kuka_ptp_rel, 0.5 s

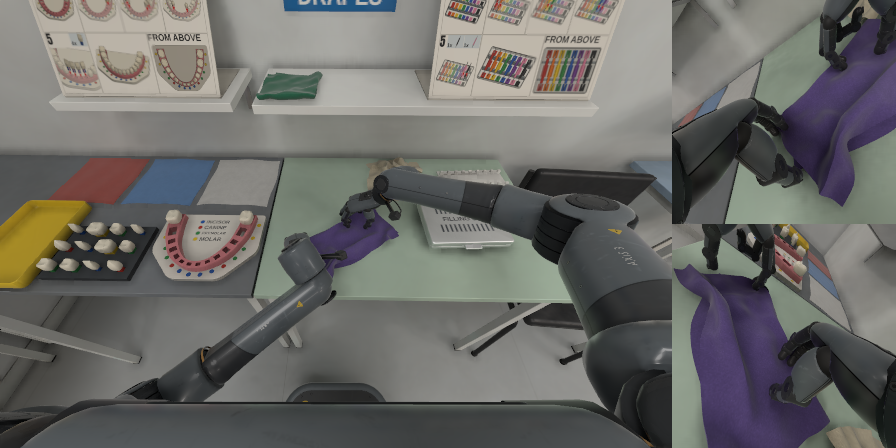R joints 62 42 -79 77 103 -40 -43, 611 -67 797, 0 -1 -100, 24 97 -1, 39, tips 17 19 123, 26 74 124, 6 75 124, -13 40 67. L joints 5 20 -48 110 -19 -84 71, 478 87 804, 3 -1 -100, -95 -32 -2, 64, tips 17 -7 124, 27 -86 125, 6 -89 125, -13 -41 67. Torso joints 673. Base. Head 0 52. Camera 125 0 1421, 61 0 -79, 0 -100 0

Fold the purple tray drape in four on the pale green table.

R: GRIP(39.6)
L: PTP_REL {A1 -0.10, A2 1.36, A3 -0.14, A4 0.53, A5 -0.71, A6 2.03, A7 -0.58}
L: GRIP(50.6)
L: SET_thumb({thumb_x 0.1, thumb_y -4.9, thumb_z 0.0})
L: SET_index({index_x -0.6, index_y 6.4, index_z 0.0})
L: SET_middle({middle_x 0.0, middle_y 6.3, middle_z 0.0})
L: SET_ring({ring_x -0.1, ring_y 1.2, ring_z -0.2})
